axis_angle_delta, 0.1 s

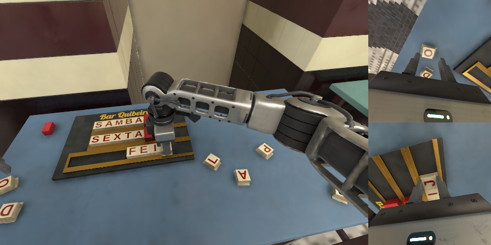R 439 55 37, 0 0 -100, -99 -17 0, 33. L 329 485 66, 0 0 -100, 53 -85 0, 48. Base. Head 0 46. Camera 120 0 468, 70 0 -72, 0 -100 0

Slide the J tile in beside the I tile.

right position: -0.1 0.6 -0.1; gripper: 2.2
left position: 0.0 0.0 0.0
base: 0.0 0.0 0.0
